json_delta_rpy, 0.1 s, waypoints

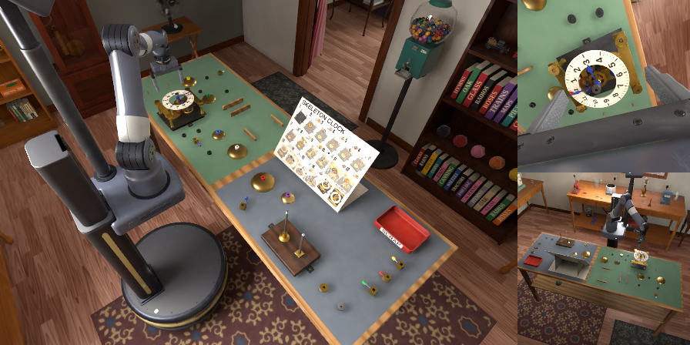R 374 377 243, 1 0 -100, -99 12 -1, 110. Base. Camera -60 -873 1099, 39 51 -77, 79 -61 -1

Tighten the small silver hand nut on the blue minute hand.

{"done": true}
